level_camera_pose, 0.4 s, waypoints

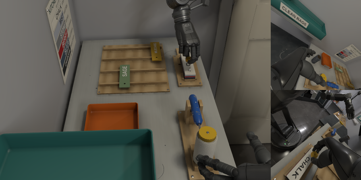R 184 643 919, 0 100 0, 29 0 -96, 19, tips 15 29 124, 24 63 125, 6 64 125, -10 42 56, -22 42 51. L 170 488 372, -30 34 89, 91 -19 38, 96, tips 15 12 123, 21 -106 124, 4 -106 125, -13 -107 122, -28 -104 102. Base. Camera 721, -2 66 75, 100 3 0
R546661480500600500529500404019t500500500i500500500m500500500r500500500l500500500 L543622343470534589591481538096t500500500i500500500m500500500r500500500l500500500 B500500500

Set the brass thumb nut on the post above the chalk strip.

R546661474500600500557500418004t501515496i499493498m500492497 L542622343470533589591481538096 B500499500
